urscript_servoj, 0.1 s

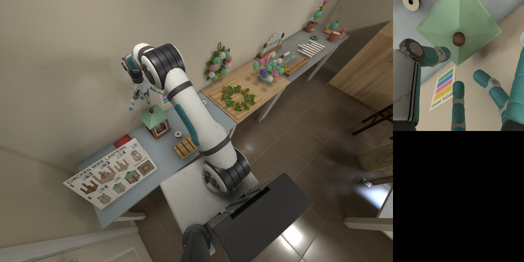R joints -7 50 72 0 57 6, 715 82 363, 0 0 -100, 100 1 0, 44, tips 0 -30 146, 112 -36 130, 18 24 147, -17 24 147, -112 -36 130. Torso joints 897. Base. Camera 1 152 1066, 43 -27 -86, -53 -85 0
servoj([-0.1231, 0.8736, 1.2647, -0.0023, 1.0026, 0.1112])
rq_move(185)
set_thumb([0.000, -0.030, 0.146])
set_index([0.112, -0.036, 0.130])
set_middle([0.018, 0.024, 0.147])
set_ring([-0.017, 0.024, 0.147])
set_little([-0.112, -0.036, 0.130])
set_torso([0.897])
set_base([0.000, 0.000, 0.0000])

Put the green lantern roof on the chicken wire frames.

halt
